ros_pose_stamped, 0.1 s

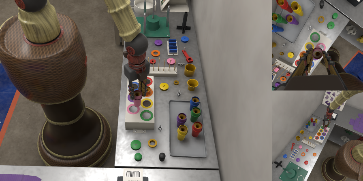R 467 -258 182, 1 0 -100, -83 -56 -1, 36. Camera 474 -974 1093, -1 62 -78, 100 1 0
pose: {position: {x: 0.4666, y: -0.2575, z: 0.1817}, orientation: {x: -0.882, y: 0.471, z: -0.003, w: 0.003}}
gripper: {position: 0.0362}

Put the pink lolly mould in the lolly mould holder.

pose: {position: {x: 0.4474, y: -0.2640, z: 0.1691}, orientation: {x: -0.867, y: 0.498, z: -0.001, w: -0.002}}
gripper: {position: 0.0325}
